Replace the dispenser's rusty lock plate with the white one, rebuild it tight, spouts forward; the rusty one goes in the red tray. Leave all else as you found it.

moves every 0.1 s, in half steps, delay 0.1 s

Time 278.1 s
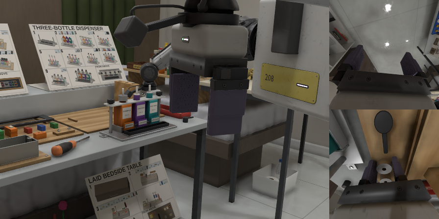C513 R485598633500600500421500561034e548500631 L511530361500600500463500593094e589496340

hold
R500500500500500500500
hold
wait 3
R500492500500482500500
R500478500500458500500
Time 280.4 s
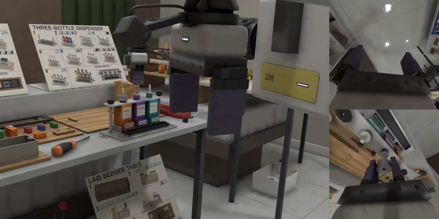C513 R476558591500600500531500405033e546499631 L511530361500600500463500593094e589496340

R500502500500496500500
hold
R500500500
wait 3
R500504500
R500508500
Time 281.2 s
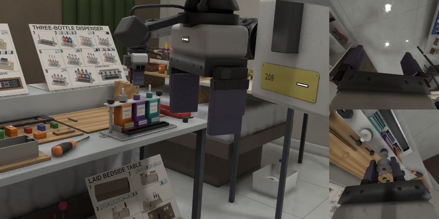C513 R476558591500600500533500406033e546499630 L511530361500600500463500593094e589496340

R500516500
R500524500
R500530500
R502530501
R500530500
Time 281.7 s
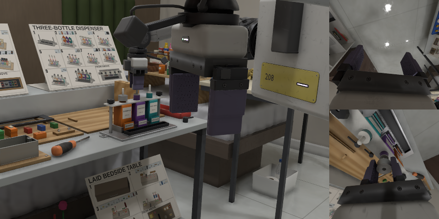C513 R476564591500600500533500406033e545500630 L511530361500600500463500593094e589496340

R500528500
R500520500
R500510500500508500500
R500504500500548500500
R500502500500594500500e502504501
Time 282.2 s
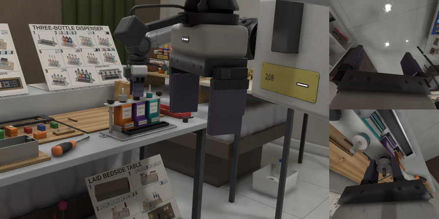C513 R476569591500600500528500404033e544500630 L511530361500600500463500593094e589496340

R500500500500618500500
R500500500500622500500
R500500500500624500500
R500500500500624500500
R500500500500624500500e502504501
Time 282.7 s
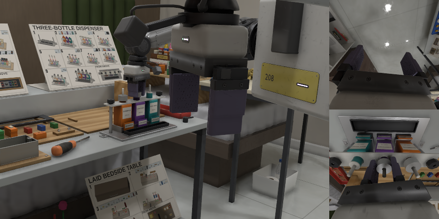C513 R476569591500600500430500429033e544500630 L511530361500600500463500593094e589496340

R502500501500622500500
R500500500500622500500
R500500500500624500500
R500500500500624500500e500504500
R500500500500624500500
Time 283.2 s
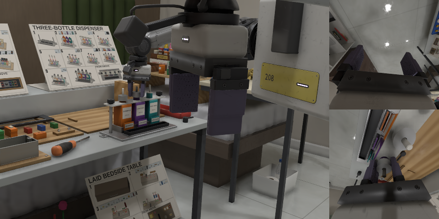C513 R476569591500600500405500531033e544500630 L511530361500600500463500593094e589496340

R500500500500624500500
R500500500500624500500
R500500500500624500500
R500500500500624500500e502502501
R500500500500624500500
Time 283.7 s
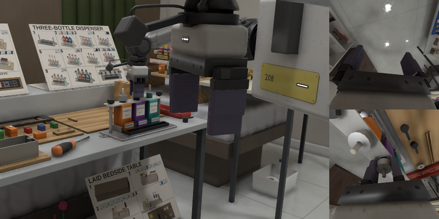C513 R476569591500600500485500599033e544500630 L511530361500600500463500593094e589496340

R500500500500624500500
R500500500500624500500
R500500500500624500500e503502502
R500500500500624500500
R500500500500624500500
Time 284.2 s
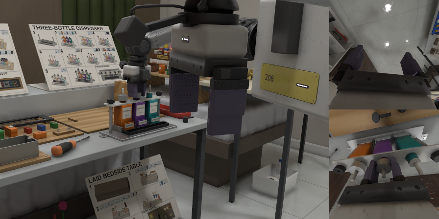C513 R476569591500600500583500556033e544500630 L511530361500600500463500593094e589496340

R500500500500622500500
R500500500500624500500e503502502
R500500500500624500500
R500500500500616500500
R500500500500574500500
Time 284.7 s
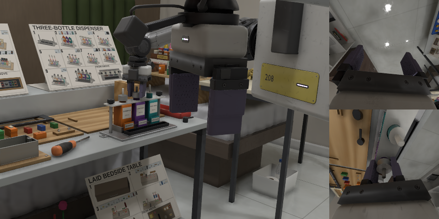C513 R476570591500600500588500452033e544500630 L511530361500600500463500593094e589496340

R500500500500530500500
hold
hold
R500500500500500500510
R500500500500500500507
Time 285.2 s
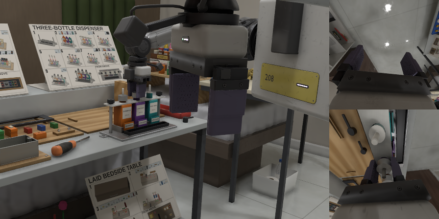C513 R476570591500600500574500433033e544500630 L511530361500600500463500593094e589496340

hold
hold
R500500500500492500500
R500500500500454500500
R500500500500412500500
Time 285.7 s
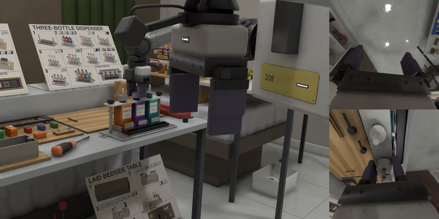C513 R476570591500600500582500443040e544500630 L511530361500600500463500593094e589496340

R500500500500388500500e503504502
R500500500500384500500
R500500500500384500500
R500500500500384500500
R500500500500384500500
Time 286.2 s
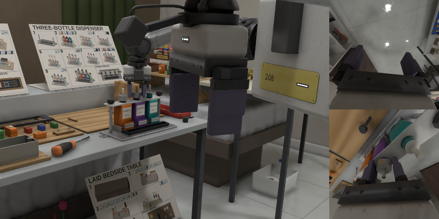C513 R476570591500600500591500541040e544500630 L511530361500600500463500593094e589496340

R500500500500384500500e502506501
R500500500500384500500
R500500500500384500500
R502500501501384498500
R500500500501384498500
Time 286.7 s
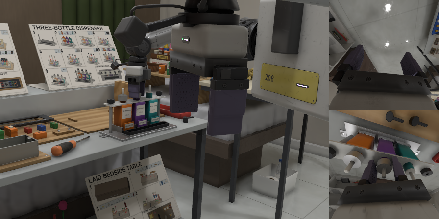C513 R476570591500600500510500599040e544500630 L511530361500600500463500593094e589496340

R500500500500384500500
R500500500500384500500e502504501
R500500500500382500500
R500500500500384500500
R500500500500384500500
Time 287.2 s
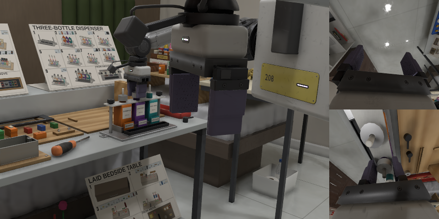C513 R476570591500600500419500559040e544500630 L511530361500600500463500593094e589496340

R500500500500384500500
R500500500500384500500e502504501
R499500502500392500460
R500500500500430500500
R500500500500472500500
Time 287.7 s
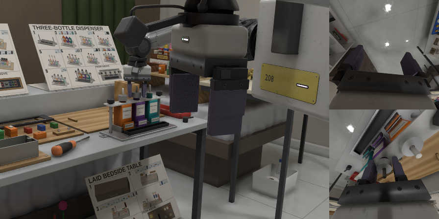C513 R476570591500600500404500471037e544500630 L511530361500600500463500593094e589496340

hold
hold
hold
R500500500500508500500
R500500500500546500500
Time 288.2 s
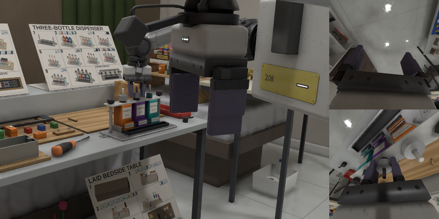C513 R476570591500600500404500471033e544500630 L511530361500600500463500593094e589496340

R500500500500588500500
R500500500500612500500
R500500500500616500500e502504501
R500500500500618500500
R500500500502616501500
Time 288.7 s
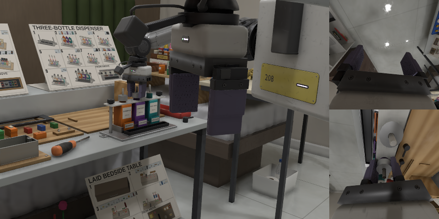C513 R476570591500600500419500559033e544500630 L511530361500600500463500593094e589496340

R500500500500616500500
R499500502500618500500
R499500502500618500500e502504501
R500500500500616500500
R500500500500616500500
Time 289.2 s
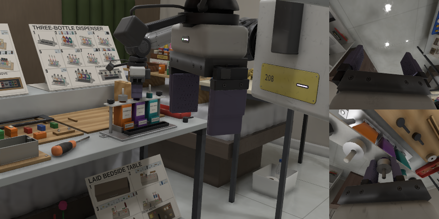C513 R476570591500600500511500599033e544500630 L511530361500600500463500593094e589496340

R500500500500616500500
R500500500500616500500
R500500500500616500500e502502501
R500500500500618500500
R500500500500618500500
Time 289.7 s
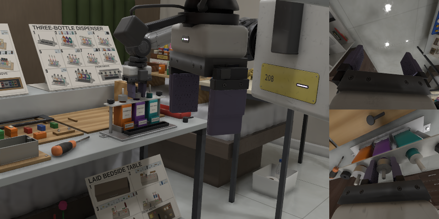C513 R476570591500600500587500550033e544500630 L511530361500600500463500593094e589496340

R500500500500616500500
R500500500500616500500e502502501
R500500500500616500500
R500500500500608500510
R500500500498570499507
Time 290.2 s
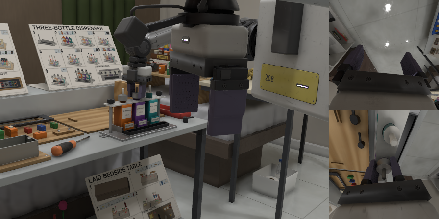C513 R476570591500600500582500443033e544500630 L511530361500600500463500593094e589496340

R500500500498528499500
hold
R500500500502492501500
R500500500502452501500
R500500500500410500500e503504502
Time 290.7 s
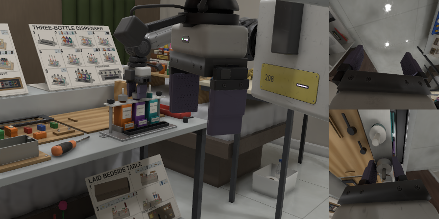C513 R476570591500600500582500443040e544500630 L511530361500600500463500593094e589496340

R500500500500388500500
R500500500500384500500
R502500501501384498500
R500500500500384500500
R500500500500384500500e502506501
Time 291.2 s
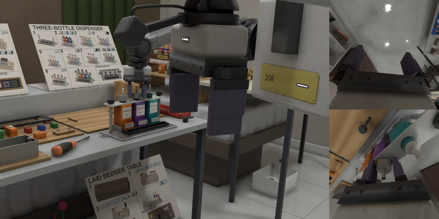C513 R476570591500600500595500531040e544500630 L511530361500600500463500593094e589496340

R500500500500384500500
R500500500500384500500
R500500500500384500500
R500500500500384500500
R500500500501384498500
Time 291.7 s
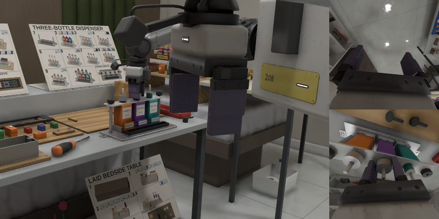C513 R476570591500600500510500599040e544500630 L511530361500600500463500593094e589496340

R500500500500384500500e502504501
R498500499500384500500
R500500500502384501500
R500500500502384501500
R500500500500384500500
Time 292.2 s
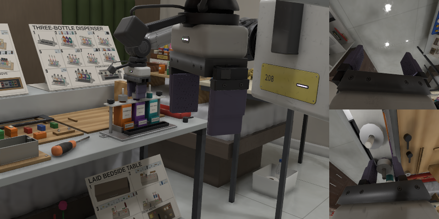C513 R476570591500600500419500559040e544500630 L511530361500600500463500593094e589496340

R500500500500384500500e502506501
R500500500500384500500
R500500500500390500460
R500500500500430500500
R500500500500472500500
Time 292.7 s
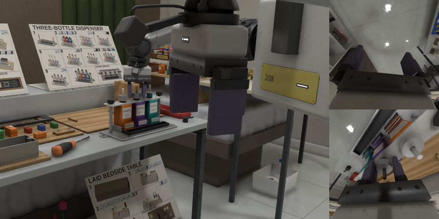C513 R476570591500600500404500471040e544500630 L511530361500600500463500593094e589496340

hold
hold
hold
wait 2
R500500500500548500500
R500500500500594500500
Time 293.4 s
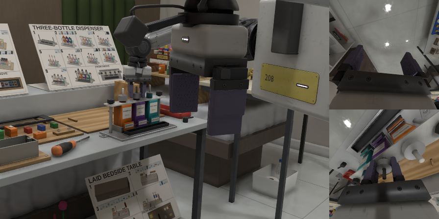C513 R476570591500600500405500469033e544500630 L511530361500600500463500593094e589496340

R500500500500614500500
R500500500500614500500e502504501
R500500500500616500500
R500500500500616500500
R500500500498616499500
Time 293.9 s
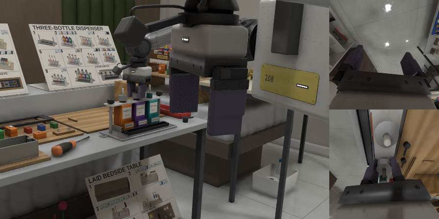C513 R476570591499600500425499567033e544500630 L511530361500600500463500593094e589497340

R500500500498618499500
R500500500500616500500e502504501
R500500500500616500500
R500500500500616500500
R500500500500616500500
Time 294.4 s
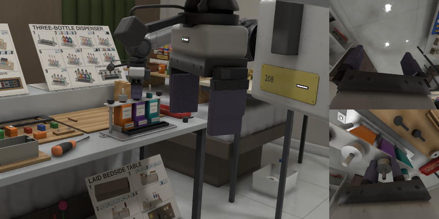C513 R476570591500600500520500598033e544500630 L511530361500600500463500593094e589497340

R500500500500618500500
R500500500499618502500e502504501
R500500500499616502500
R500500500500612500500
R500500500500594500500
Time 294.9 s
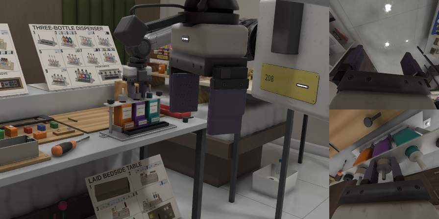C513 R476570591500600500595500533033e544500630 L511530361500600500463500593094e589496340

R500500500500570500500
R500500500500560500500
R499500502500556500500
R499500502500536500500
R500500500
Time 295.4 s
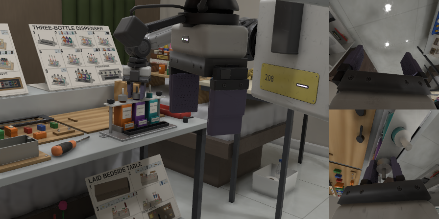C513 R476570591500600500597500476034e543500630 L511530361500600500463500593094e589496340

hold
hold
R500500500500516500500
R500500500499532502500e502508501
R500500500499538502500
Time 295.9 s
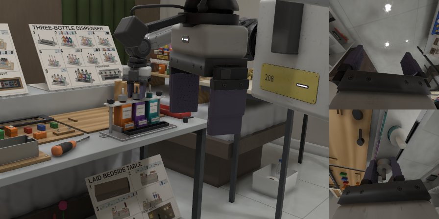C513 R476570591500600500595500467033e544500630 L511530361500600500463500593094e589496340

R500500500500534500500
R500500500500522500500
hold
hold
R502500501500506500510
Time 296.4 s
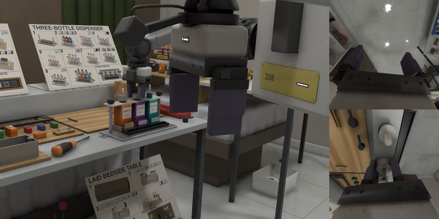C513 R476570591500600500587500451032e544501630 L511530361500600500463500593094e589496340

hold
hold
R500500500
R498498499500500500500
R498488499500490500500
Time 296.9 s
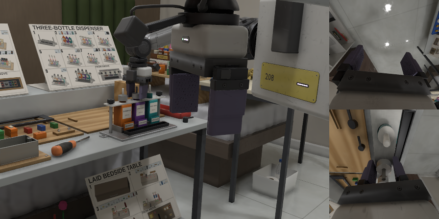C513 R476570591500600500586500449042e544501630 L511530361500600500463500593094e589496340

R500474500500474500500
R501446503500440500500
R502426508500406500503
R506434520500390500500
R513456536500386500500e537490504
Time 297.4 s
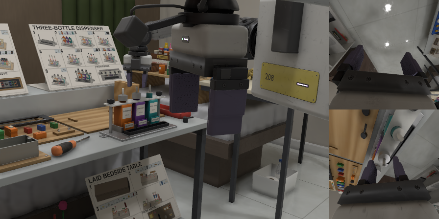C513 R476558592500600500600500498042e547499631 L511530361500600500463500593094e589496340

R520480555500388500500e545490504
R526494571501392498500e553486505
R530502585500396500500e553484502
R532508593500398500500e556488502
R534524597502398501500e549494500
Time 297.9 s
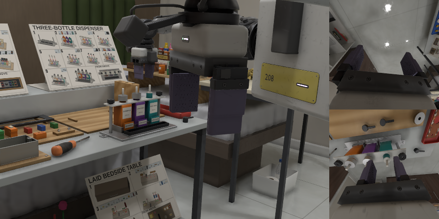C513 R483555612500600499550501586045e561495632 L511530361500600500463500593094e589496340

R534548597502398501500e538500500
R533572594500398500500e528508501
R530592587500396500500e512518503
R527604578502394501500e502524504
R521606560502390501500e488526504
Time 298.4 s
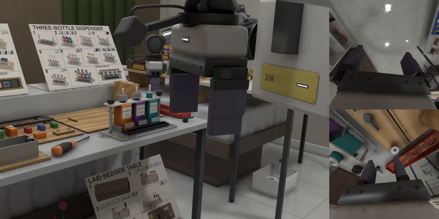C513 R491572633500600499470501595045e567497632 L511530361500600500463500593094e589496340

R517600544502392501500e476528504
R507572526502416501500e482522503
R503540511502448501500
R500516504502474501500
R499506502
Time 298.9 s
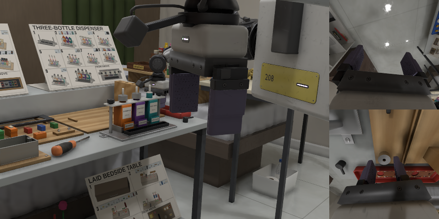C513 R494590642500600500414500551045e564503633 L511530361500600500463500593094e589496340

R500502500
hold
hold
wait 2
R498506499
R500514500
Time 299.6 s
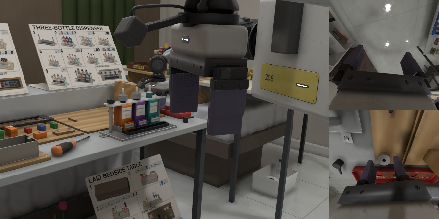C513 R494591642500600500414500551045e564503633 L511530361500600500463500593094e589496340

R500526500
R500534500
R499530497
R500520500500500500460
R502510501501500498460
